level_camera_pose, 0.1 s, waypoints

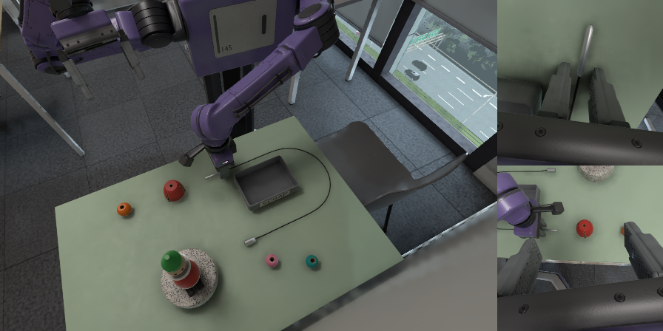R -273 360 421, 36 75 -55, -81 -5 -59, 94. L -88 659 399, 0 100 0, -44 0 90, 24. Base. Camera 672, -1 85 53, 100 2 0
R432590355536575445419495441094 L478665350500600500456500590024 B500500500

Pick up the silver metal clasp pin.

L478665350500600500455500590024
